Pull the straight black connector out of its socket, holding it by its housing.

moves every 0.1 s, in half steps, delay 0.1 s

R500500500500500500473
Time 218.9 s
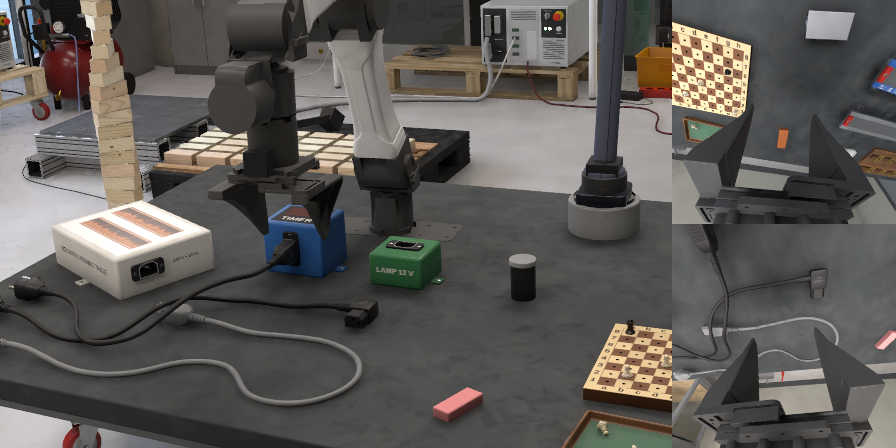C520 R484620564500600500592500461075 L622619507500600500592500462075

R497502516
R491506537502502498500
R486512564504504499500
R483516582504506499500
R482518594504506499500
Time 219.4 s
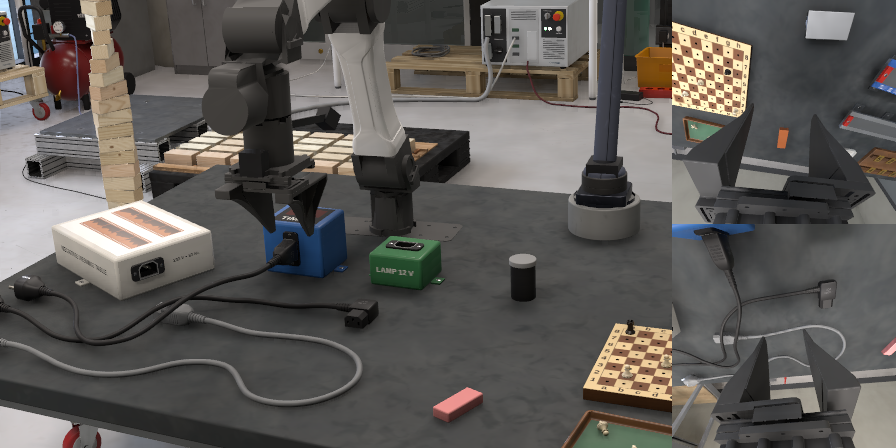C520 R482621572501600502592500460048 L622619507500600500592500462075

R482522598505506497500
R482526596505506497500
R483530588505504497500
R489530569504504499500
R493528546
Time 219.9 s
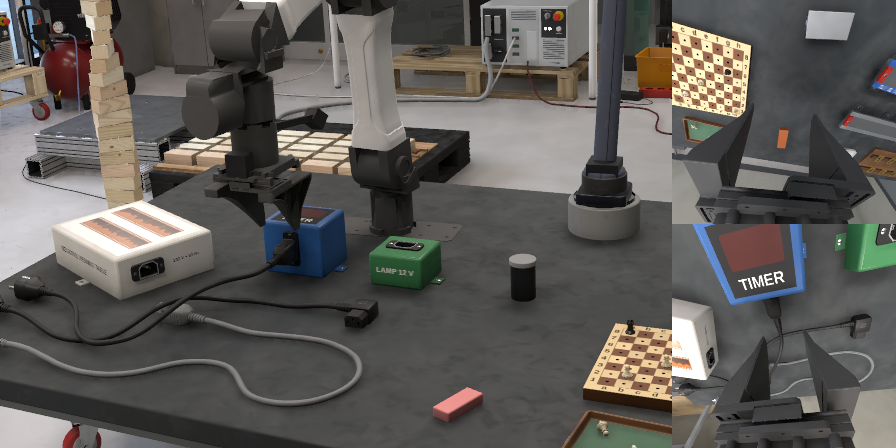C520 R478627594503600505589500455048 L621619507500600500592500462075

R497522526502502498500
hold
hold
hold
R504514503
R507528505
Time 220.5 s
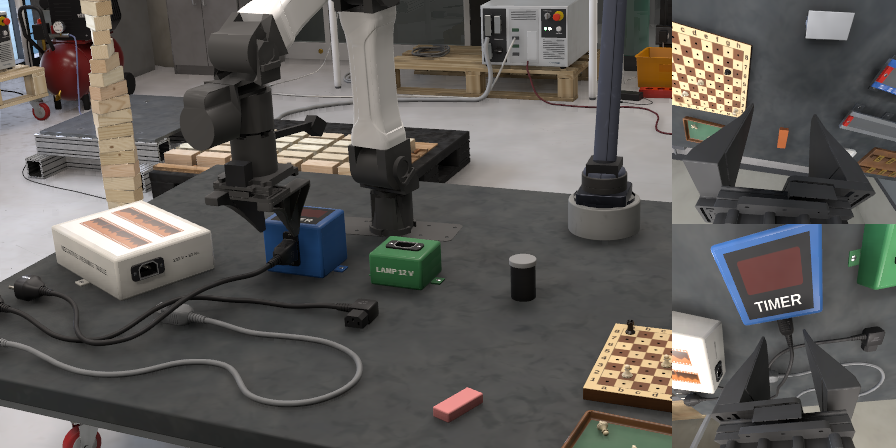C520 R478631598503600507589500454048 L621619507500600500592500462075

R508542510
R508548510498502500500
R507540507
R503526505
R502514502
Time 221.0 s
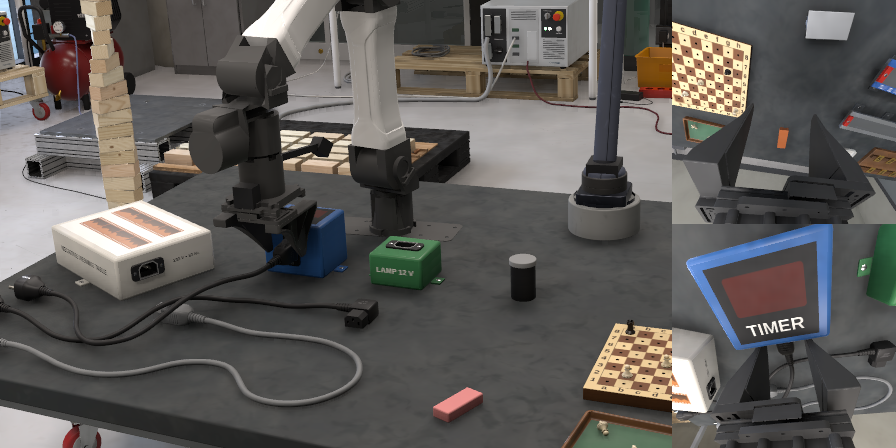C520 R479639600504600506589499454048 L621619507500600500592500462075

hold
hold
R500500500500500500460
R500500500500500500460
R500500500500500500461
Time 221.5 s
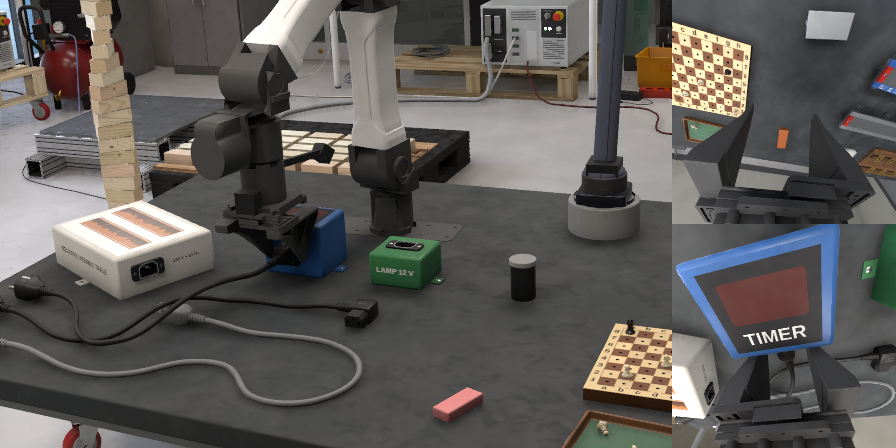C520 R479641600504600506589500454040 L621619507500600500592500462075

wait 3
R483504472488500508500
R464506444475500516500
R443504414461500523500
R424504384449500531500
R405498356435498541500
R394494338426498545500
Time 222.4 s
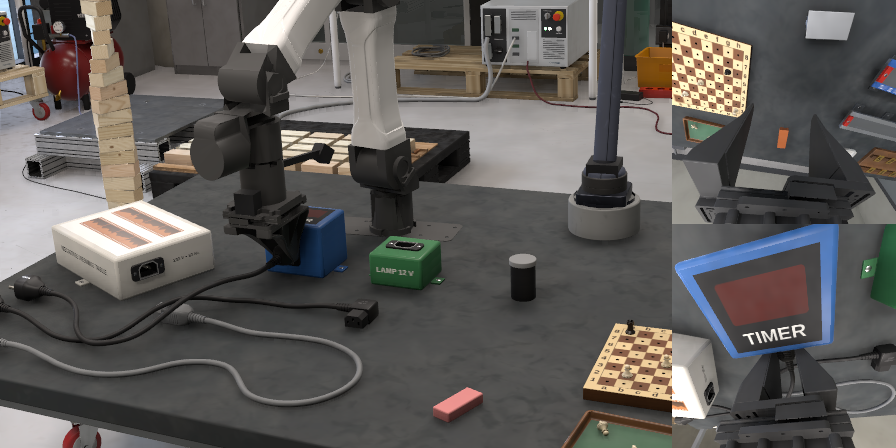C520 R479641599503600504589499454020 L621619507500600500592500462075

R408498361436498539500
R429502399454500530500
R461504450477500516500
R500504500500500500500
R507502507504498499500
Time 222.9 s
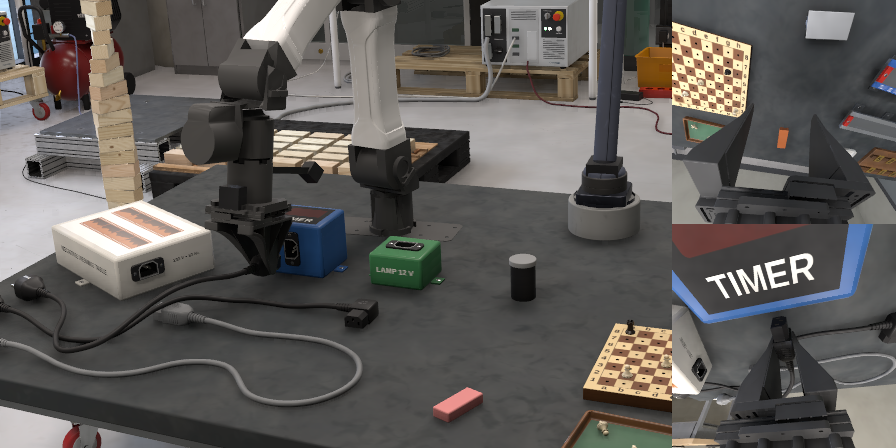C520 R472642590493599489589501454020 L621619507500600500592500462075

R503502505502500498500
hold
hold
R508504491505502497500
R517508487514506492500
R521520486521510488500
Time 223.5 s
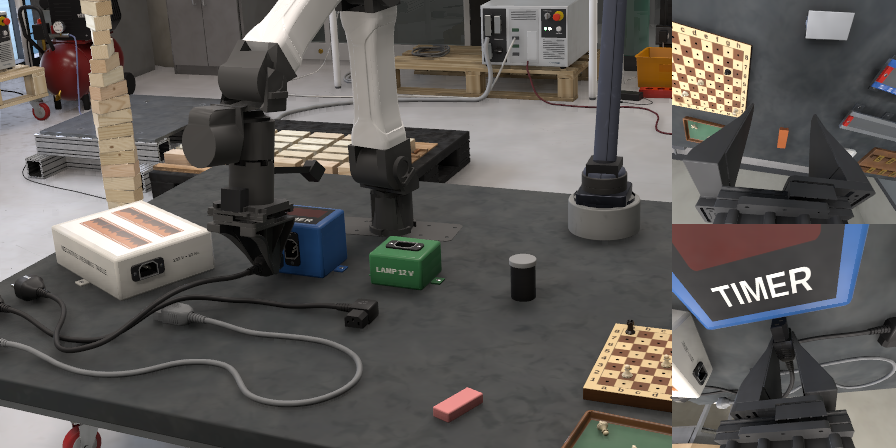C520 R474642590495600492589501454020 L622619507500600500592500462075

R518530489523510486500
R513530494516508489500
R507522497509504496500
hold
hold
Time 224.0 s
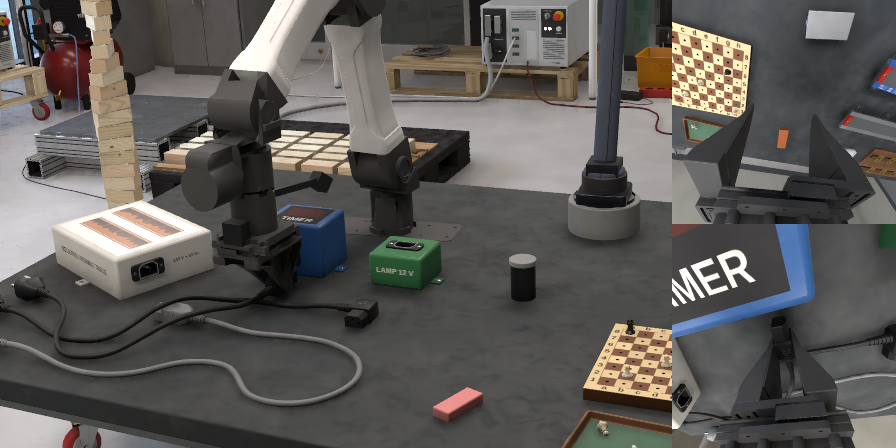C520 R477647588504600506585500448020 L622619507500600500592500462075

hold
R498502498500502500528
hold
R498502498500500500500
hold
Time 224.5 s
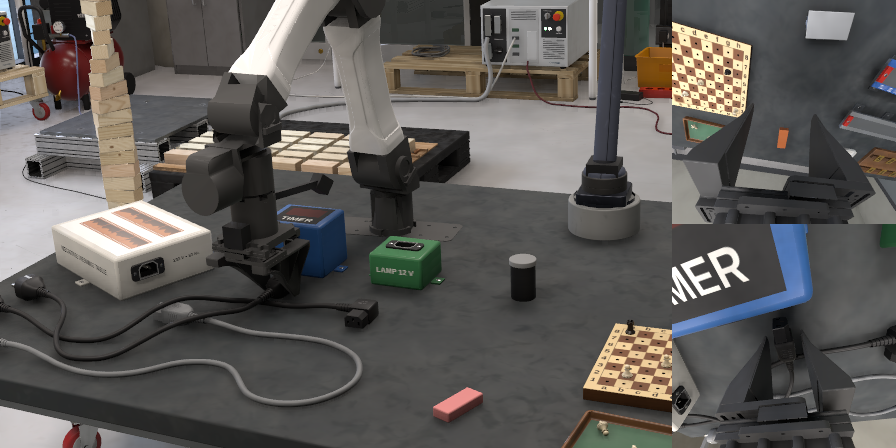C520 R477648588504600506585500448048 L621619507500600500592500462075

R500490498
R500468498
R500446500
R500426500
R500416500500500500527
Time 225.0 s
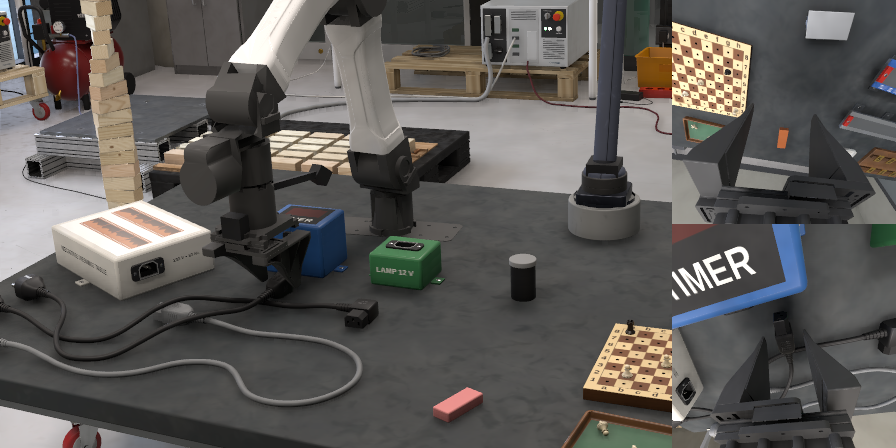C520 R477643588503600506585500448048 L621619507500600500592500462075

R500410500
R502420500
R502442502
R502464502
hold
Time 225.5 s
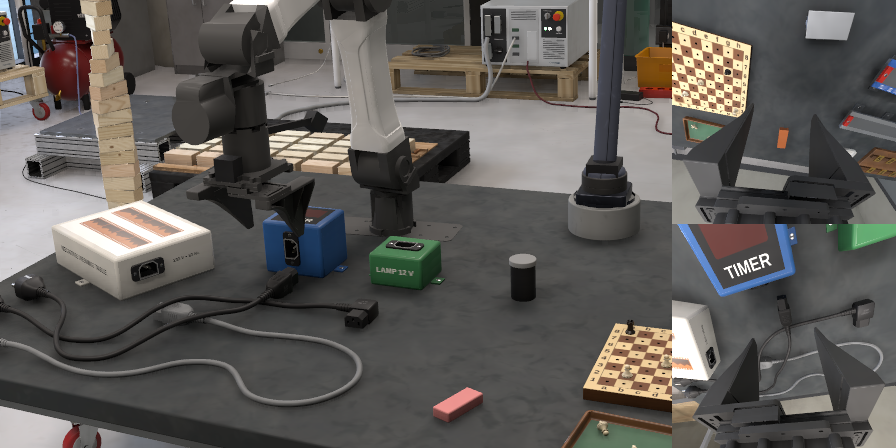C520 R477625588503600506585500448075 L621619507500600500592500462075

hold
hold
hold
R500498500
hold
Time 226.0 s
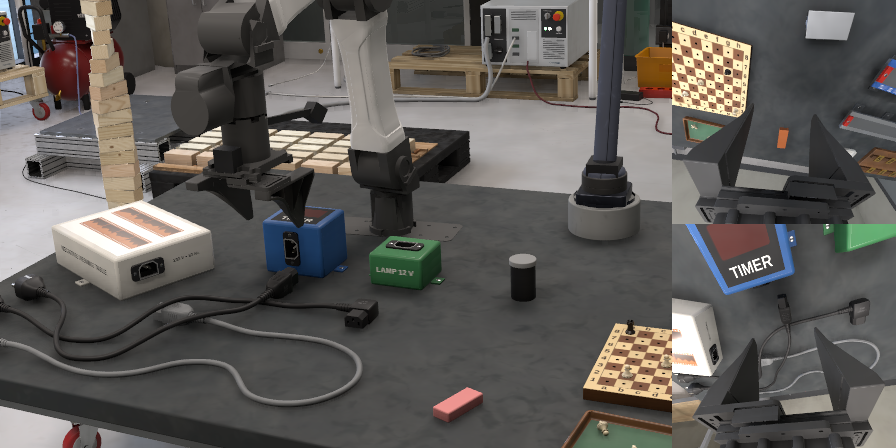C520 R477623588503600506585500448075 L621619507500600500592500462075

hold
hold
hold
hold
hold
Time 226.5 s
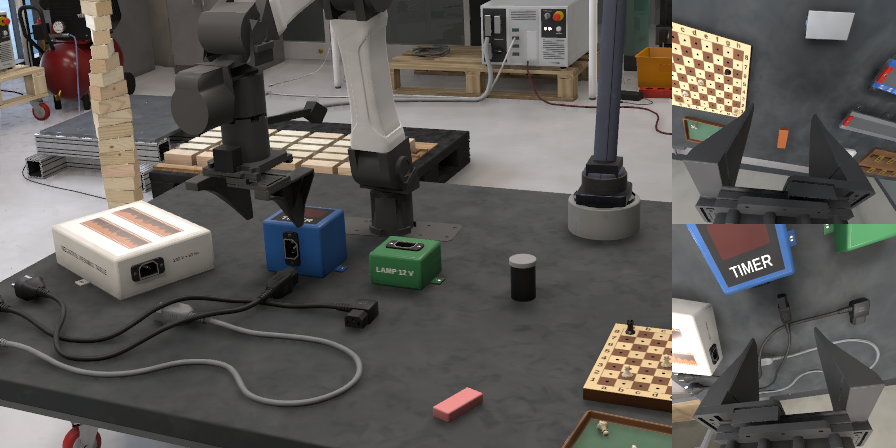C520 R477623588503600506585500448075 L621619507500600500592500462075

done
